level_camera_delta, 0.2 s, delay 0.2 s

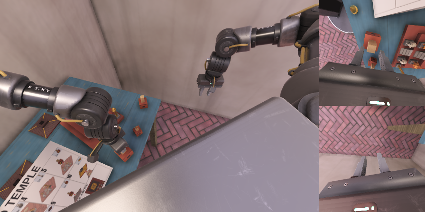R 237 594 447, 0 100 0, -100 0 -1, 31. L -168 588 167, 0 100 0, -75 0 66, 42. Base. Camera 717, 0 85 53, 100 0 0

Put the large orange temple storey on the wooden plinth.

R500500500 L501516499500500500500 B500500500
